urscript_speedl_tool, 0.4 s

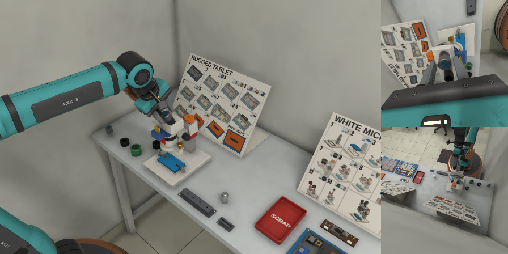R -101 648 887, 30 90 31, -63 43 -65, 41. Base. Camera 934, -2 62 78, 100 3 0

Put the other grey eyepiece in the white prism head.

speedl(in_tool([0.000, 0.000, -0.006, 0.00, 0.00, 0.00]), a=5)
rq_move(163)
set_base([0.000, 0.000, 0.000])
